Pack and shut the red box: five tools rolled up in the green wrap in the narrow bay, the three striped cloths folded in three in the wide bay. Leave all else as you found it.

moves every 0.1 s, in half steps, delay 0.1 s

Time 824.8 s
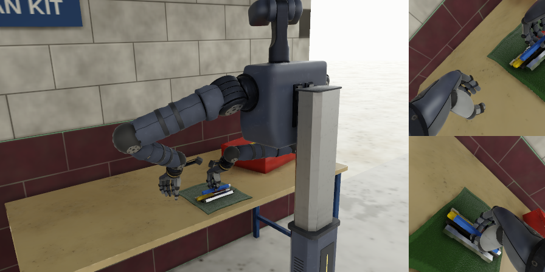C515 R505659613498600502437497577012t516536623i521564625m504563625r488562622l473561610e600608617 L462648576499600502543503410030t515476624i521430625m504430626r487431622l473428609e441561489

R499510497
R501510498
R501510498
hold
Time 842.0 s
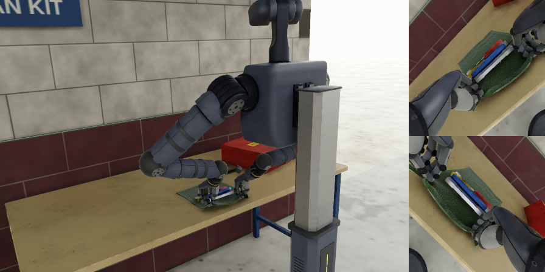C515 R538669610497600502426497567000t517545621i521560625m504558625r487554622l472556609e633603618 L502663584499600501543502410000t517449620i524445626m505447624r487451621l472448609e454589510

R500490504t502521490i498482493 L498498503498500499500
R495486504498498496500l501499500 L498496503
R495484504t502522489m501492496 L497496505
R496484507497500498500i499481493 L497494505
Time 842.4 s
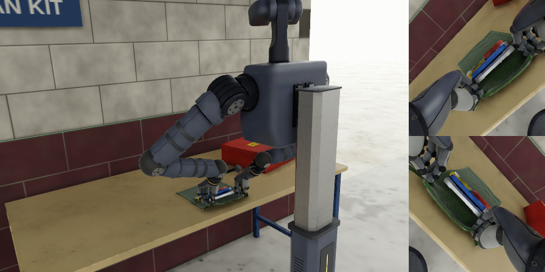C515 R538667611499600501425499566000t517545622i521560626m504557625r488553622l472555609e633602619 L502662585500600501543501410000t517449620i524445626m505447624r487451621l472448609e454588511

R494484510496502495500 L494492506497500498500
R489482514496500495500 L491488511495500497500
R486480515496500495500r500499500l500499500 L489486514492500498500
R488482516494500494500m500491496 L489484514492500498500
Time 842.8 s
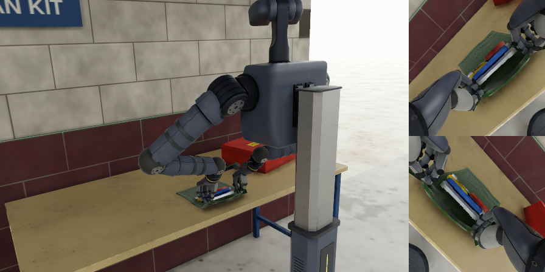C515 R536663613502600498425503566000t517545622i521560626m505557625r488552622l473554609e631601621 L500660586501600499543498410000t517449620i524445626m505447624r487451621l472448609e453587512

R487486513494500494500 L488486516493500496500
R490490513496500495500 L488490516495500497500
R490492513496500495500 L488492516495500497500
R490494513496500495500i499481492 L488494516495500497500
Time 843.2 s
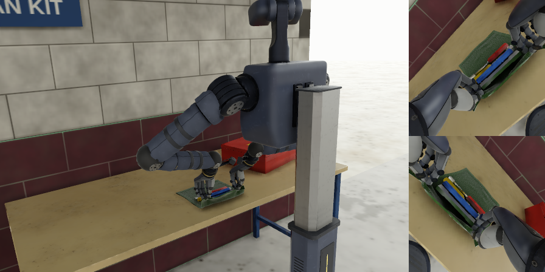C515 R534660616506600495426508566000t517545622i521560626m504557625r488552622l473553609e628601624 L498658589503600493543493410000t517450620i524445626m505447624r487451621l472448609e451585515

R489496514496500495500 L487494518495500497500
R489496514496500495500 L488494516495500497500
R492496509 L493496512
L497498505498500499500e496492511
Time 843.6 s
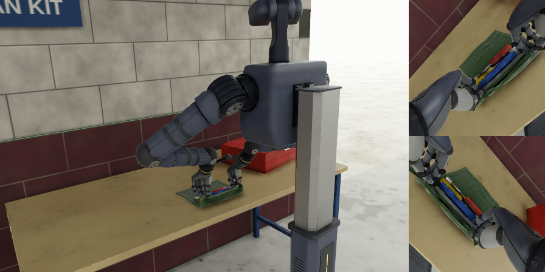C515 R532659619510599491426513566000t518544622i523559626m504557625r488552622l473553609e624600626 L496656593506599489543488410000t517450620i524445626m505447624r487451621l472448609e450583518

hold
hold
R500500500
hold
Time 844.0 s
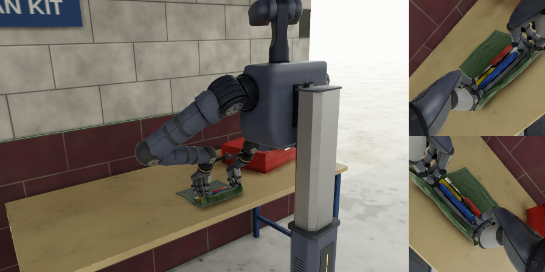C515 R532659619510599491426513566000t518544622i523559626m504557625r488552622l473553609e624600627 L495656593506599489542487410000t517450620i524445626m505447624r487451621l472448609e450582519

R498500503496500495500 L496500502494500499500
R495498509492500490500 L493500508489500496500
R491498511489500487500e473492519 L492500514485500494500
R489498510488500486500 L492500514484500493500
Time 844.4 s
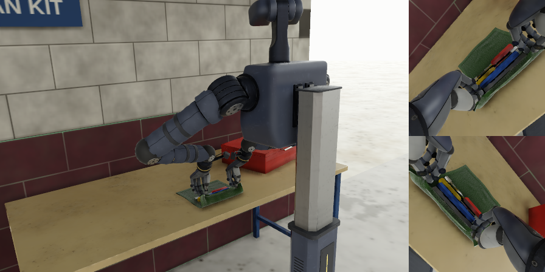C515 R531658620515598487427519565000t518544622i523559626m504557625r488552622l473553609e622600628 L494656594508598483542481411000t517450620i524445625m505447624r487451621l472448609e449581521

R492498509488500486500t501523488 L490498513484500493500
R492496509489500487500 L491498511484500493500
R493496508489500487500 L493500512484500493500i496516493
R492498509488500486500 L493502512485500491500
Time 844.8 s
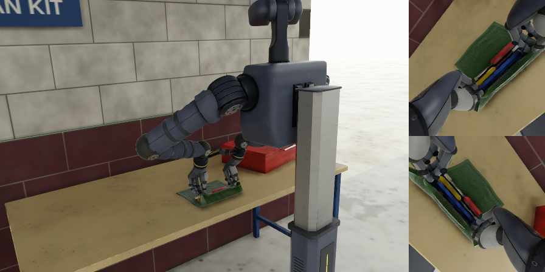C515 R530658622525595479430533563000t518544622i523559626m504556625r488552622l473553609e616599631 L493656597514595471541468415000t517449620i524446625m505447624r487451621l472448609e449579526

R492502509488500486500 L493504512485500491500
R492502509488500486500 L491506511484500493500
R492502509488500486500 L491504511484500493500
R492500509487500487500 L493504512484500493500
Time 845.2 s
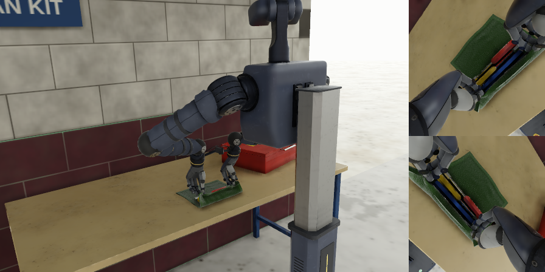C515 R528658624535589470434546559000t518544622i523559626m504556625r488552622l473553609e609598632 L491657599520589459538455419000t517449620i524446625m505447624r487451621l472448609e450578532

R494500506490500489500 L496504507487500495500
hold
hold
hold
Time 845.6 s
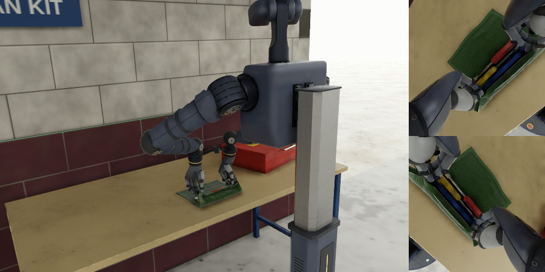C515 R527658625540585465437553556000t518544622i523559626m504556625r488552622l473553609e604597633 L491657600522585453536448423000t517449620i524446625m505447624r487451621l472448609e451578536

hold
R500500504497500498500 L496500502497500498500
R495500509494500494500 L493500508493500496500
R492500509495500492500 L492500509490500497500
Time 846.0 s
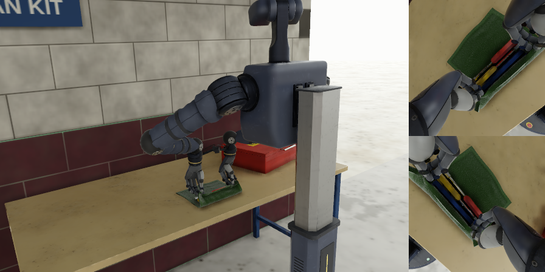C515 R528658625541584463437555556000t518544622i523559626m504556625r488552622l473553609e604597633 L490657600523584451536446424000t517449620i524446625m505447624r487451621l472448609e451577536

R492500509495500492500 L493502508490500497500
R493500508492500493500 L496502507491500495500
R494500506492500493500 L496500507491500495500
R493500508493500491500i497482493 L496500507490500497500
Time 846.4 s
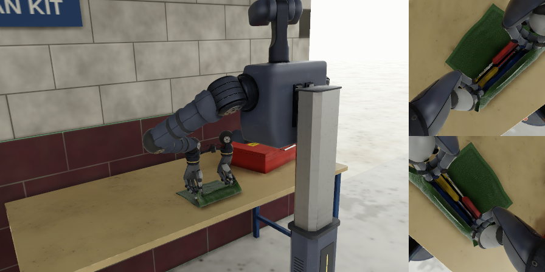C515 R526658627545579459441561553000t518544622i523559626m504556625r488552622l473553609e600597634 L489657602526580446534440428000t517449620i524446625m505447624r487451621l472448609e453577540

R493500508495500492500 L496500507492500498500
R497500505 L497500505495500497500
hold
R500498500500500500500
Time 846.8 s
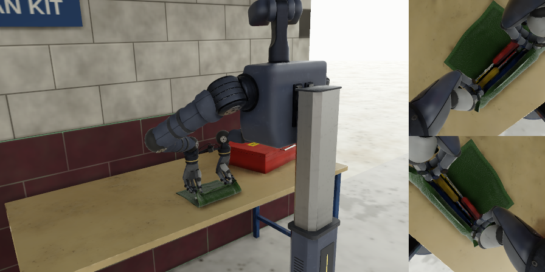C515 R525658628549576457443565551000t517544622i521559626m504556625r488552622l473553609e596596634 L488657603528576442533435431000t517449620i524446625m505447624r487451621l472448609e454577543

hold
R500500500 Lt502483491
R497500501t501516493i499486495m500495498r500502500l500502501 Lt501491495i496511495m500502499r500497501l500497500
Rt499501499i499496498m500501500r500507500l499507501 Lt499506501i497502498m500496500r500492500l499492500
R497500501502500501500t498490502i499502500m500505501r500507500l500506500 L498502499502500501500t499517504i498494500m500492502r500490500l501493500
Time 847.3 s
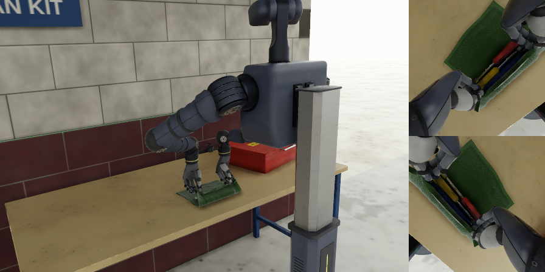C515 R525658628549576457443565551000t517544622i522559626m504556625r488552622l473554609e596596634 L488657603528576442533435431000t516449620i523445625m504447624r487450622l472448609e454577543

R499500502504500505500t498488502i499503499m500505500r500508500l501505499 L497500501505500503500t499519505i499494500m500491502l500492500e495494497
R499498502509500512500t498489502m500504500l500505500 L499500502513500505500r500495500l500494500e488492488
R498498503513500517500t500495501l500504500 L497498505522500511500t500505501r500497500
R496500507520500521500t500499500 L497498505527500514500
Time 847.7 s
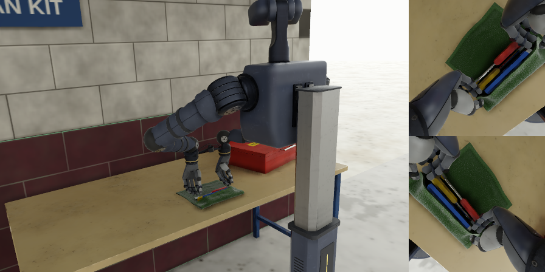C515 R524658628545580460441560553013t515533624i521561625m504561625r488561621l473561609e598596634 L488657603526580446534440428013t515467624i521439625m504439625r487440621l472438609e453576541

R495500509522500525500t500501500 L494498506529500515500
R494500510522500525500t500501500m500499500 L493500508531500514500i500501500
R491500511522500525500e535500500 L492500509531500514500
R490500513522500525500 L489500510529500515500
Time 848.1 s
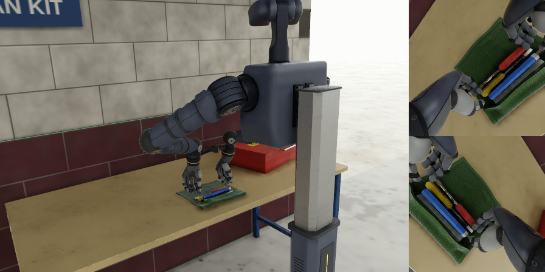C515 R523658631530591473432540561015t515532625i521562625m504562625r487562622l473564609e605597633 L486657605517592464539460417014t515468624i521438626m504438625r487438621l472436609e450577535

R493502512521500524500 L491502511529500515500
R493502512519500523500 L492502509528500512500
R490502513517500522500 L491500511524500510500
R489502514515500518500 L487502513520500510500
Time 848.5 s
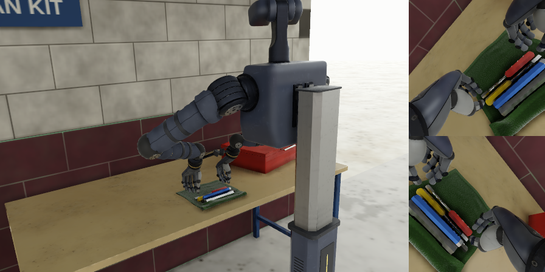C515 R520658634513598489426517566014t515532625i521562625m504561625r487562622l473564609e612598632 L484658608507599485542483411014t515468624i521439626m504438625r487438621l472436609e450579528

R489504514512500514500 L489506514518500508500
R490504517508500510500 L489504514514500508500
R491504515506500506500 L491502511509500505500
L495500509
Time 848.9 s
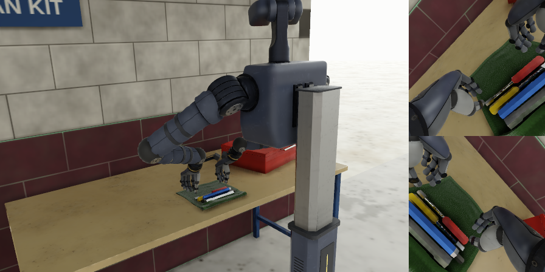C515 R517659638502600498425503566014t515532625i521562625m504561625r487562622l473564609e615599631 L481659612501600498543498410014t515468624i521439626m504438625r487438621l472436609e451582525

R497500501502500501500
L500500500
hold
R503500499t500496500i500504501m500505500r500504500l500505500 L499500497t500504500i500496500m500496500r500496500l500496500
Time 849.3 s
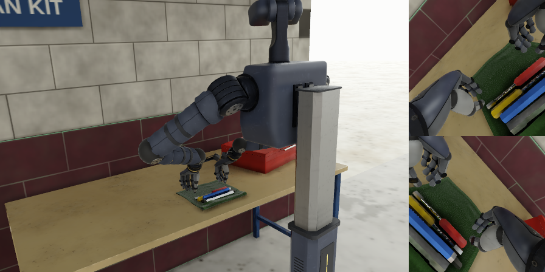C515 R516659639501600500425501566014t515532625i521562625m504561625r487562622l473564609e614599630 L481659613500600500543500410014t515468624i521439626m504438625r487438621l472436609e451582526

R510498494504504505500t500495500r500505500 L503500490505498503500t500505500i500495500m500495500r500495500l500495500e499500490
R519496488508506510500m500504500 L508498479510494506500
R527494479512508512500 L514494469515490509500
R534492474515510514500i500501500 L518492462519490511500
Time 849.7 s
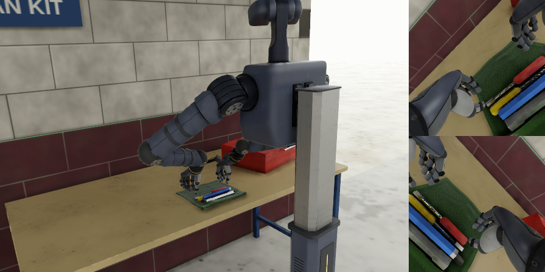C515 R519659637497600504427495568023t515527625i521565626m504566625r487567622l473569609e617600628 L481659610497600505545506411023t515472624i521434626m504434625r487433621l472431609e451583523

R535492472516512516500 L519492460519490511500
R534494474518512517500e543510467 L516494461519488511500
R534498474517510515500 L515498463521488512500
R533500476517508515500 L517502464521490512500e518522469
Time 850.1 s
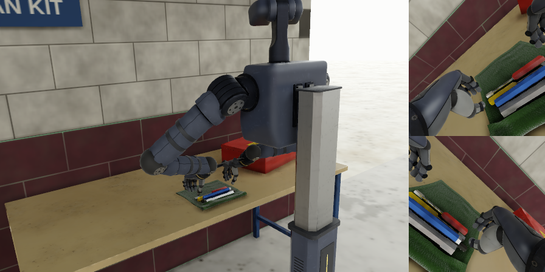C515 R526657632486597517435478573024t515527625i521566626m504566625r487567622l473569609e627603621 L485657602487597519551523417024t515473624i521434626m504433625r487433622l472431609e454588514

R531510474519506516500 L519510467521494512500
R529518475519502516500 L522518471521498512500
R521522480515500514500 L518524478514500511500
R514522488511500509500 L511524486509502508500
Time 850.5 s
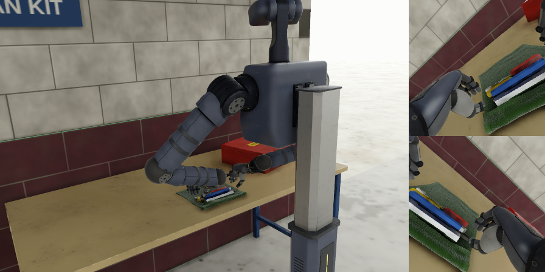C515 R532659627475592530441461571024t515527625i521566626m504566625r487567622l473569609e635604613 L489659596478592533552540424024t515473624i521434626m504433625r487433622l472431609e459594508

R506520494 L506520494505502503500
R501518498 L503516499
R498516499 L500516500
R500516500 L501516498
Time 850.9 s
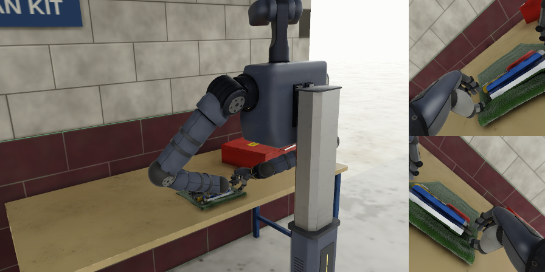C515 R533663626473590533442457569024t515527625i521566626m504566625r487567622l473569609e636605610 L490663595476590536550543425024t515473624i521434626m504433625r487433622l472431609e462596506

R500512500 L500512500
R501508498 L500508500
R506506494498500499500 L504504493498498499500
R510504487497500498500 L508502486497500498500
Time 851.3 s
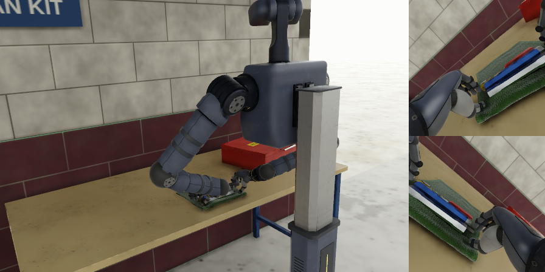C515 R533666626473590533442457569024t515528624i521566626m504566625r487567622l473569609e636606609 L490666595476590536550543425024t515472624i521434626m504433625r487433622l472431609e463597507

R514502485497500498500 L511502486495500497500e497496498
R514500485496500495500 L512502484495500497500e496498500
R514500485496500495500 L512500484497500498500t499501500
R511500486495500497500t500497500 L510500483495500497500t499502500
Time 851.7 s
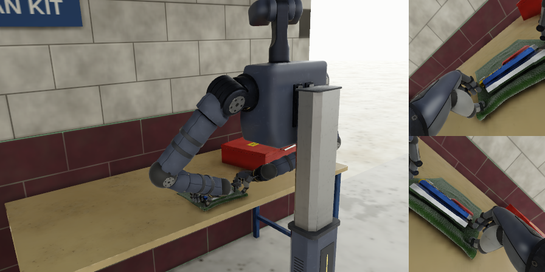C515 R536666622475592530441461571022t515529624i521566626m504566625r487567622l473569609e637606608 L492666591478592533551540424023t515472624i521434626m504433625r487433622l472431609e462597506

R511502486497500498500 L510500483495500497500
R514502485498500496500 L509502485497500498500
R514502485496500495500t500497501e505494503 L512502484497500498500
R513500487495500497500 L511500486495500497500
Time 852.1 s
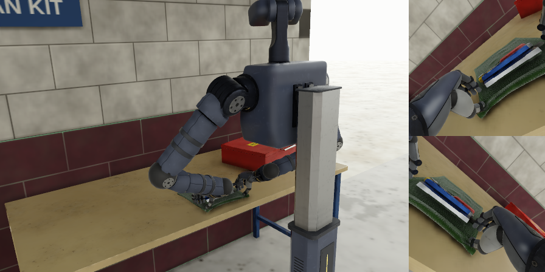C515 R539666619478593528440464572023t515529624i521566626m504566625r487567622l473569609e639605607 L494666588480593530552537423023t515472624i521434626m504433625r487433622l472431609e462597504

R507500492t500496501 L508500491
Lt500502501
hold
Rt499496501 Lt500503501
hold
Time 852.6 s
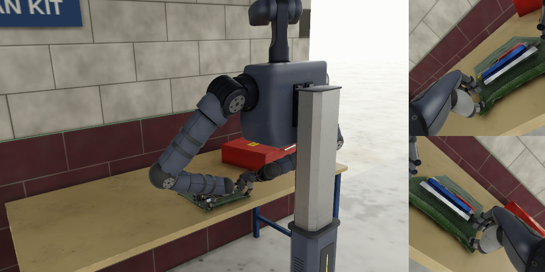C515 R540666618478594526440466572023t516528624i521566626m504566625r487567622l473569609e640604608 L496666586481594528552534422023t515472625i521434626m504433625r487433622l472431609e463597503

R502500497t499496500 L501502498
R506500494t499495500 L503502495
R507502492 L506500490
R508502491 L507500488t499503500
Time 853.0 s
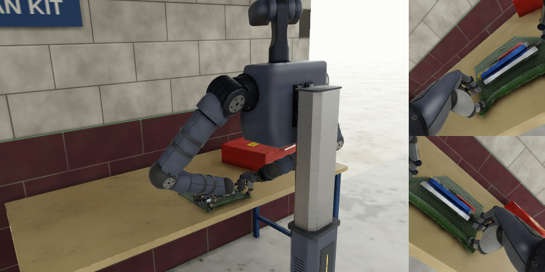C515 R540666617478594526440466572024t515527624i521566626m504566625r487567622l473569609e640604608 L496666585481594528552534422024t515472625i521434626m504433625r487433622l472431609e463597503

R509500489 L509502489
R509500489 L509502489
R509502489t498496501 L509500489
R509502489 L509500489
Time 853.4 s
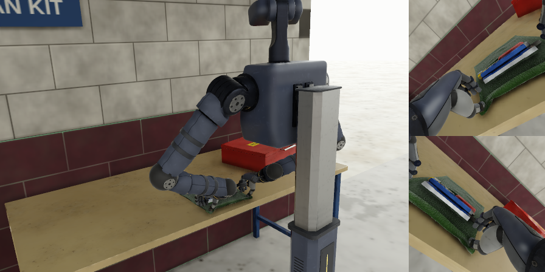C515 R542666615478594526440466572024t515527624i521566626m504566625r487567622l473569609e641604606 L498666583481594528552534422024t515472624i521434626m504433625r487433622l472431609e463597502

R509500489 L508500491
R508500491t499496501 L506500490
R508502491 L506500490
R507502492 L505502491
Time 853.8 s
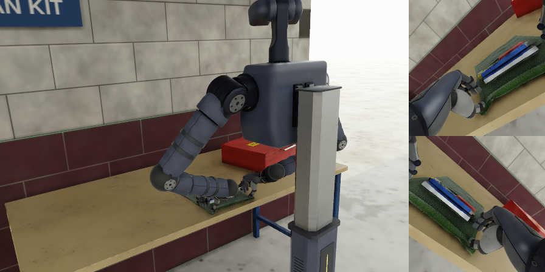C515 R544666613478594526440466572024t515527624i521566626m504566625r487567622l473569609e643604605 L499666581481594528552534422024t515473624i521434626m504433625r487433622l472431609e464597500

R504502493 L504502493
R503502495 L503500495e498498503
hold
hold
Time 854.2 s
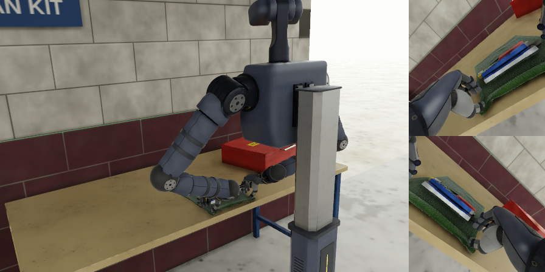C515 R545666611478594526440466572023t515528624i521566626m504566625r487567622l473569609e643604605 L500666579481594529552534422024t515472624i521434626m504433625r487433622l472431609e464597500

Rt500495501 Lt500503501
hold
R500500500
R500494500 L500494500
R500486500 L501486498
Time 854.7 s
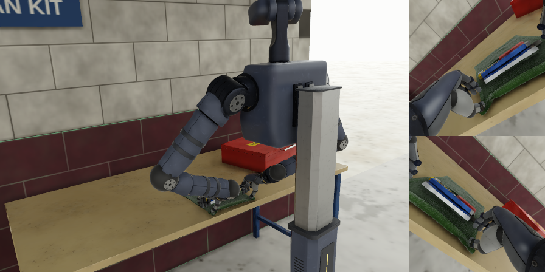C515 R545666611478594526440466572024t515527625i521566626m504566625r487567622l473569609e643604604 L500666580481594528552534422024t515473625i521434626m504433625r487433622l472431609e464597500

R499484497496498495500 L503484499495502497500t499503500
R497484493492494490500t500499500 L508484502490506494500t500500499
R493490489487488487500t500503499 L512490503485512491500t500498499
R493496484482486483500 L512496503479514488500
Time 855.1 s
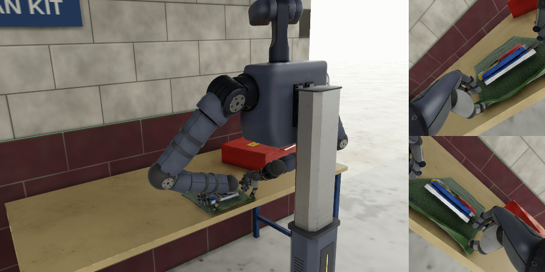C515 R544663610482596521436472572027t515524625i521566626m504566625r487567622l473569609e644603606 L502663579484596524551528419026t515475624i521434626m504433625r487433622l472431609e462596500

R493498484482486483500e485496529 L513498501479514488500
R495498485485488486500t500501500e485496529 L513498501481512489500t500499500
R495498488488492488500 L509500501486508492500
R497498493491494492500 L506498501490506494500
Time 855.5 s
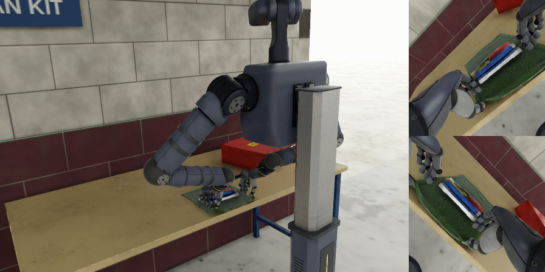C515 R544663606492599508427489568025t515527624i521566626m504566625r487567622l473569609e641602611 L505663579494599510544512411024t515473624i521434626m504433625r487433622l472431609e459593502

hold
R500500500
hold
hold
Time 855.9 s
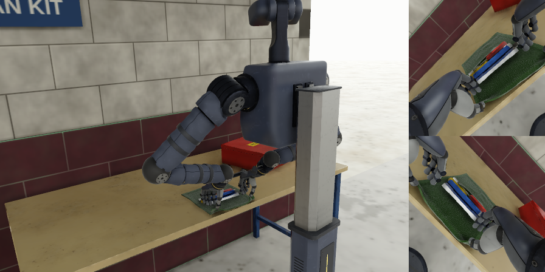C515 R543663605494600505426493566024t515527624i521566626m504566625r487567622l473569609e640602613 L505663579496600507543508410024t515473624i521434626m504433625r487433622l472431609e458592503

hold
R502498497500498500500t500498500i500502500m500503500r500502500l500503500 L504498498500502500500t500503500i500497500m500497500r500497500l500497500
R505494496501496498500t500497500i500504500m500504500r500504500l500504500 L508494495502504501500t500504500i500495500m500496500r500495500l500496500
R506492494500496500500t500496500i500504500m500504500r500504500l500504500 L509494493t500505500i500495500m500496500l500496500
R504494493501498503500 L509496493i500496500m500497500r500497500l500497500
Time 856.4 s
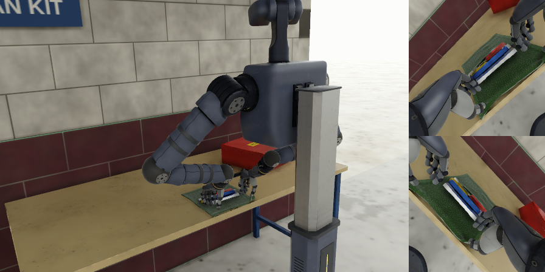C515 R544662605495600505424493565030t515525625i521569626m504569625r487570622l472572609e641602613 L506662578496600508541509409031t515476624i521430626m504430625r487429622l472428609e458592503

R505500491504500505500t500496500i500504500m500504500r500503500l500504500 L508498495504500500500t500504500i500497500m500497500r500497500l500496500e500500500
R504504493506500506500m500503500l500503500 L505502496508502502500t500504500i500497500m500496500r500496500l500496500
R503506490506500506500t500495500i500504500m500504500r500504500l500504500 L503506495507500504500t500504500i500496500m500496500r500496500l500496500
R503506490505500508500t500497500 L506508494507500504500t500503500m500497500r500497500l500497500
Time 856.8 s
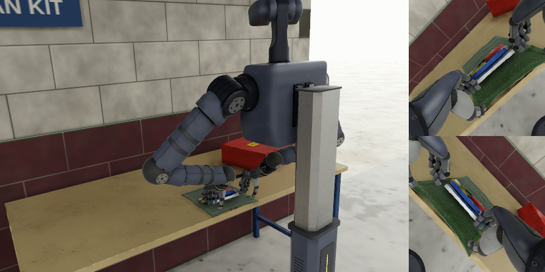C515 R545662603491599508424488564038t515521624i521573626m504573625r487573622l472576609e642601612 L507662577495599512540513409040t515481624i521426626m504426625r487425622l472423609e458592502

R504506493505500508500t500495500i500504500m500504500r500505500l500504500 L506508494508500502500t500503500i500496500m500497500r500497500l500497500
R505508496506500506500 L506508494508500502500
R502512497506500506500 L502512497507500504500
R501518498506500506500i500501500m500501500l500501500 L500518500507500504500t500502500m500499500r500499500l500499500
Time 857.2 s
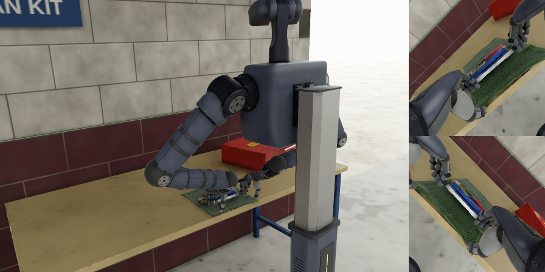C515 R545664602486598512425482564047t514516624i521578626m504578625r487579622l472580609e644602609 L509664576493598517540519410047t515484624i521422626m504422625r487422622l472420609e460594501

R501522498505500508500m500501500l500501500 L500522500510500503500
R503522499507500509500i500501500r500501500l500501500 L501520498510500503500m500499500
R502520501508500507500 L499520497509500505500
R500518500506500506500 L499520497507500504500
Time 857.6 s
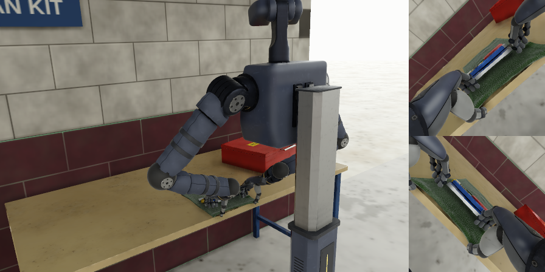C515 R545668602481597517426475563048t514515624i521578626m504579625r487579622l472581609e645602607 L508668577490597523539526412049t514485624i521422626m504421625r487421622l472419609e462596499

R500514500 L500514500
R500508500 L502506501
R500504500 L500504500
R500504500 L500504500
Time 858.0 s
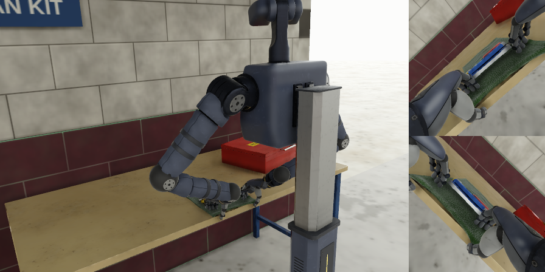C515 R545671602479596518427472562049t514515624i521579626m504579625r487580622l472581609e645603605 L508671576488596526539528412049t514485624i521422626m504421625r487421622l472419609e464597499

hold
Ri500500499
R500502500498500499500
Li499499500
hold
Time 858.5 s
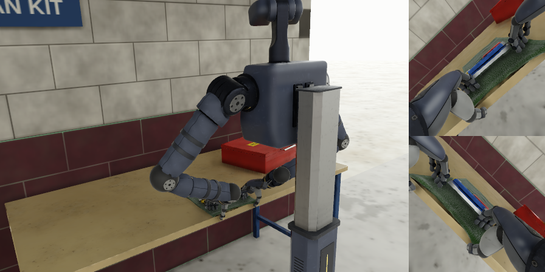C515 R545671602479596518427472562049t514515624i521579625m504579625r487580622l472581609e645603605 L508671576488596526539528412049t514485624i521421626m504421625r487421622l472419609e464597499

hold
hold
hold
Ri501500501
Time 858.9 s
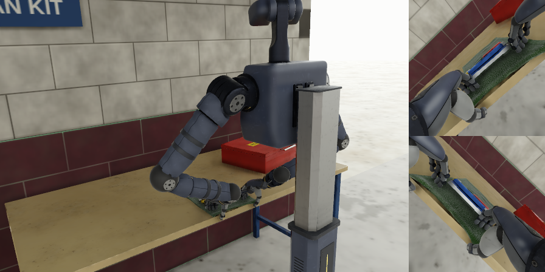C515 R545671602479596518427472562049t514515624i521579625m504579625r487580622l472581609e645603605 L508671576488596526539528412050t515485624i520421626m504421625r487421622l472419609e464597499

Li501500500
Lm499500500
hold
hold
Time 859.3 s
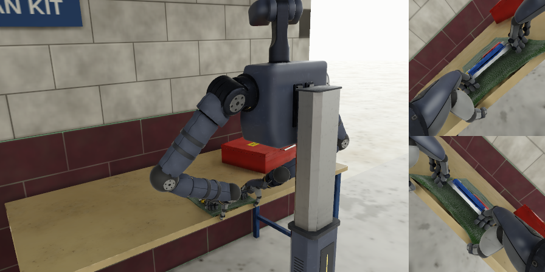C515 R545671602479596518427472562049t514515624i522579626m504579625r487580622l472581609e645603605 L508671576488596526539528412050t515485624i521421626m504421625r487421622l472419609e464597499

Ri499499500
Li500501499
Lm501500500
hold
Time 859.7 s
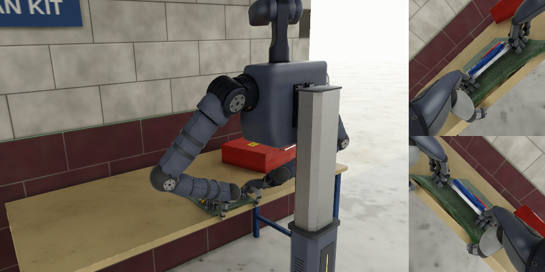C515 R545671602479596518427472562049t514515624i521579626m504579625r487580622l472581609e645603605 L508671576488596526539528412049t515485624i521421625m503421625r487421622l472419609e464597499

Li500500501
Ri500500499
hold
hold
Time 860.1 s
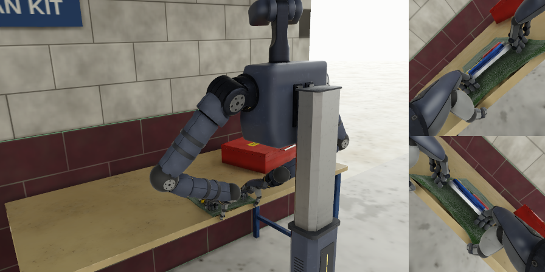C515 R545671602479596518427472562049t514515624i521579625m504579625r487580622l472581609e645603605 L508671576488596526539528412049t515485624i521421626m504421625r487421622l472419609e464597499

Lm500501500
Ri500499500
Rm501500501 Li499499500
hold
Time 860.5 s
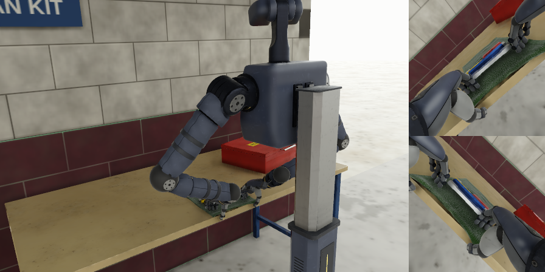C515 R545671602479596518427472562049t514515624i521579625m504579625r487580622l472581609e645603605 L508671576488596526539528412049t515485624i521421626m504421625r487421622l472419609e464597499

Ri500499501
Li500500499
hold
hold
